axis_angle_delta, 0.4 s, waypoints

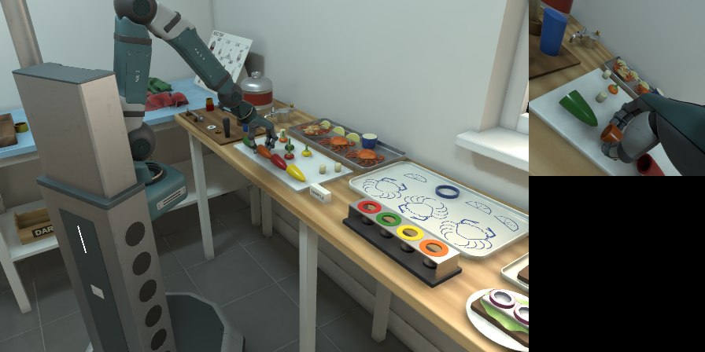R 440 -157 37, -1 3 -100, 89 -45 -2, 29, tips 15 24 124, 23 68 125, 6 68 125. Base. Camera -632 -863 605, 74 48 -46, 53 -85 -4

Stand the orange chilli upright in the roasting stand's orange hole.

position: -0.9 -1.8 4.3; rotation: 0.08 -0.40 -0.91 5.5; gripper: 1.4; thumb: 0.0 0.5 -0.1; index: 0.0 -0.3 -0.1; middle: 0.0 -0.2 -0.1
base: 0.0 0.0 0.0
